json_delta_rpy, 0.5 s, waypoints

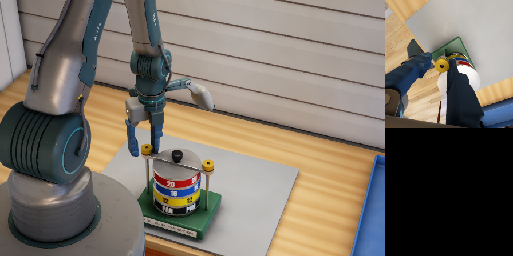R 427 -151 202, 0 0 -100, 39 -92 0, 38. Base. Camera -833 -267 1203, 80 1 -60, 3 -100 2

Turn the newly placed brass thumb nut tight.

{"arm": {"position": {"x": -0.4, "y": -2.7, "z": 20.9}, "rotation": {"roll": 0.1, "pitch": 0.2, "yaw": 1.7}, "grip": 0.41}, "base": {"forward": -0.1, "left": 0.0, "turn_left": 0.0}}
